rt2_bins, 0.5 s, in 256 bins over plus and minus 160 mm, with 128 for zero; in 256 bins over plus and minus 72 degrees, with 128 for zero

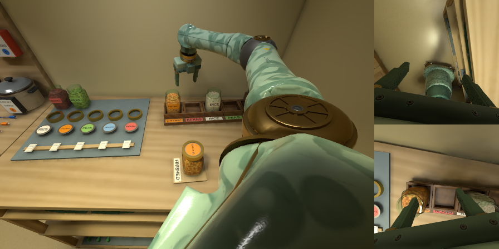R 450 -669 178, 15 -12 -98, -60 -80 1, 79. L 570 149 185, -3 0 -100, 0 -100 0, 110. Base. Head -59 45. Camera 88 -70 580, 36 -61 -70, -86 -51 0

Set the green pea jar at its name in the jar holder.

0 134 131 128 128 128 128 73 128 128 128 128 128 128 0 128 128 128 128 128
